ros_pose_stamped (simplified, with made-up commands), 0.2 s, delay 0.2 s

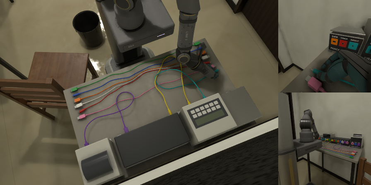R 427 294 18, -10 66 -74, 99 14 -1, 6, tips 13 26 104, 13 53 105, 6 37 63. Base. Camera 732 -175 974, -34 9 -94, 37 93 -5
pose: {position: {x: 0.4273, y: 0.2935, z: 0.0182}, orientation: {x: -0.613, y: -0.704, z: -0.234, w: 0.273}}
gripper: {position: 0.0064}
thumb: {thumb_x: 0.0129, thumb_y: 0.0257, thumb_z: 0.1043}
index: {index_x: 0.0128, index_y: 0.0529, index_z: 0.1050}
middle: {middle_x: 0.0056, middle_y: 0.0365, middle_z: 0.0625}
base: {forward: 0.0000, left: 0.0000, turn_left: 0.000}

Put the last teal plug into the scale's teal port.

pose: {position: {x: 0.4268, y: 0.2940, z: 0.0108}, orientation: {x: -0.613, y: -0.703, z: -0.234, w: 0.272}}
gripper: {position: 0.0063}
thumb: {thumb_x: 0.0130, thumb_y: 0.0255, thumb_z: 0.1044}
index: {index_x: 0.0134, index_y: 0.0524, index_z: 0.1051}
middle: {middle_x: 0.0056, middle_y: 0.0366, middle_z: 0.0627}
base: {forward: 0.0001, left: 0.0001, turn_left: 0.000}
